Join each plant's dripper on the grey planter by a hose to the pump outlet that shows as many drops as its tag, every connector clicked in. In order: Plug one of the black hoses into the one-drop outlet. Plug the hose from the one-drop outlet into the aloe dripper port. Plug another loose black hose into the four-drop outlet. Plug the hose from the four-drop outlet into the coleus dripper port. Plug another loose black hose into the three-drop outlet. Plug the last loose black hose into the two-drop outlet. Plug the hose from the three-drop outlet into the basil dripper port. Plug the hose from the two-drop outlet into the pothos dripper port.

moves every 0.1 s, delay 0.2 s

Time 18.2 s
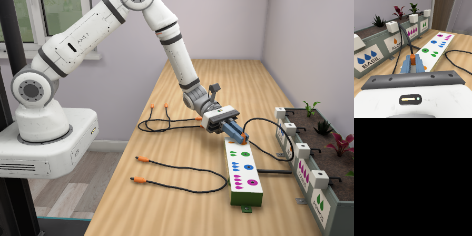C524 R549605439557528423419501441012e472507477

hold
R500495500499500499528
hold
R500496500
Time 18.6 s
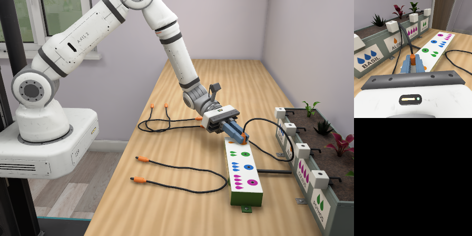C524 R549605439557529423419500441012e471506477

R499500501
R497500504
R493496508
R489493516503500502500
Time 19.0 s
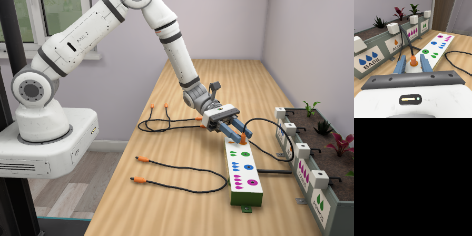C524 R549604440557528423420501441040e471506477

R487491522508500506500
R486489526514499511500
R487489526518499515500
R490491527521499517500
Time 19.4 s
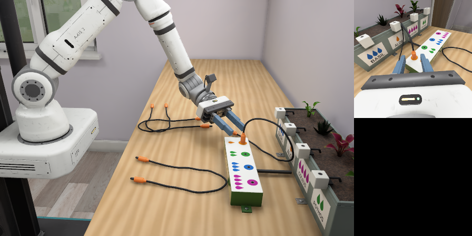C524 R544600449555541427420500440040e462497480

R494493527523499518500
R497495526524499519500
R499497524524499519500
R502500522523498519500
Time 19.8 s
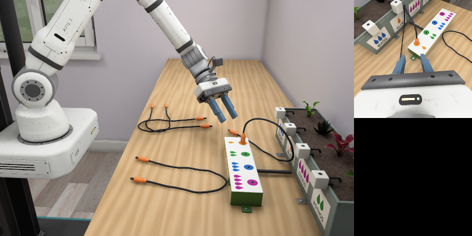C524 R541596461540575447421499439040e451488476

R503503520523498518500
R504507518524499518500
R504511516524499519500
R503514513523498519500
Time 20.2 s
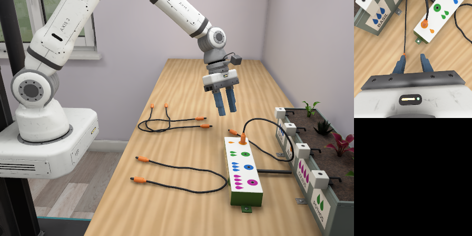C524 R542597469517596477422499437040e454490471

R502517511521498517500
R501518508518499514500
R501518505514499511500
R500516503509500506500
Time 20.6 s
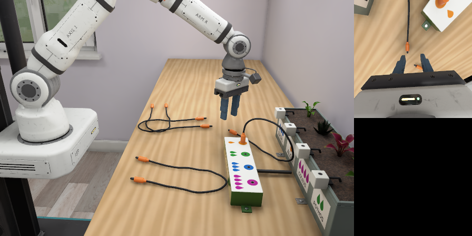C524 R543604474493599508424500435040e466499466

R500512501504500503500
R499506500501500501500
hold
hold
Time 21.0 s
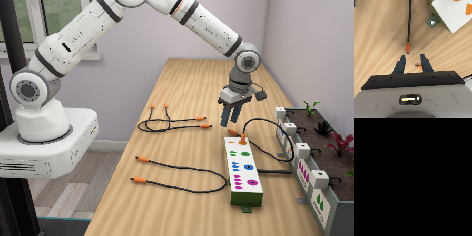C524 R543610475486598516424500435040e471504464

R500500500
R501501500500500500492
R502501500500502500500
R503502500500503500500
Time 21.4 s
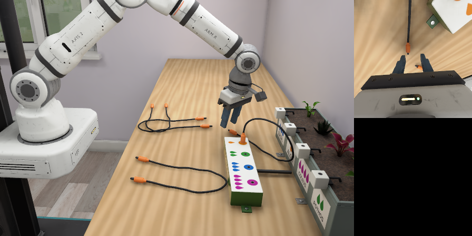C524 R543610474486598516424500435040e471504464

R504504499501503501500
R504504499501503501500
R504504499500503500500
R503503500500503500500
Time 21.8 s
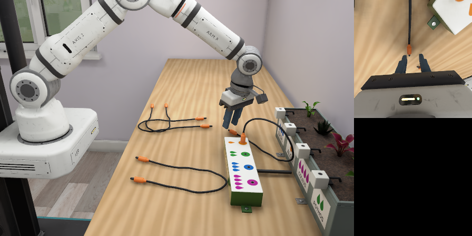C524 R545611474486597518421500438032e472506463

R503504500501503500500
R503505499501503501500
R503504499500503501500
R503504500500503500500
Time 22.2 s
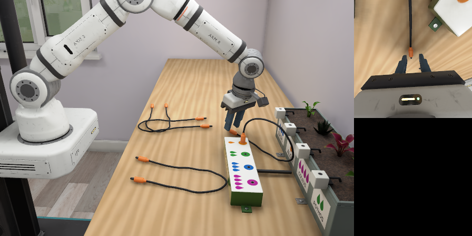C524 R546613474486597519419500442032e474508463

R503504500
R502504500500501500500
R502505500500502500500
R501505500
